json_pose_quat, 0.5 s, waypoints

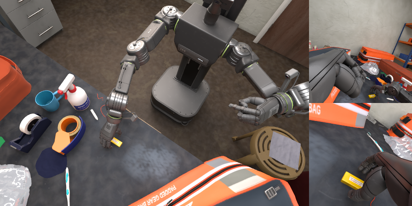R 757 -44 25, 5 19 -98, 100 0 5, 50, tips 13 8 104, 18 71 105, 3 71 105, -10 71 102, -23 73 91. L 526 255 370, 20 -88 -43, -96 -9 -26, 0, tips 18 -37 68, 14 -40 104, 5 -37 63, -9 -34 56, -19 -32 51. Camera 862 158 819, -41 -19 -89, -56 82 9
{"right": {"position": [0.757, -0.044, 0.025], "rotation": [0.050, -0.703, -0.705, -0.082], "gripper": 0.050, "thumb": [0.013, 0.008, 0.104], "index": [0.018, 0.071, 0.105], "middle": [0.003, 0.071, 0.105], "ring": [-0.010, 0.071, 0.102], "little": [-0.023, 0.073, 0.091]}, "left": {"position": [0.526, 0.255, 0.370], "rotation": [0.269, 0.578, -0.617, 0.461], "gripper": 0.000, "thumb": [0.018, -0.037, 0.068], "index": [0.014, -0.040, 0.104], "middle": [0.005, -0.037, 0.063], "ring": [-0.009, -0.034, 0.056], "little": [-0.019, -0.032, 0.051]}}

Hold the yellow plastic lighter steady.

{"right": {"position": [0.758, -0.045, 0.009], "rotation": [0.050, -0.705, -0.703, -0.081], "index": [0.018, 0.070, 0.105], "ring": [-0.010, 0.072, 0.102]}, "left": {"position": [0.526, 0.254, 0.370], "rotation": [0.269, 0.578, -0.618, 0.461], "thumb": [0.018, -0.037, 0.067], "middle": [0.005, -0.036, 0.063]}}
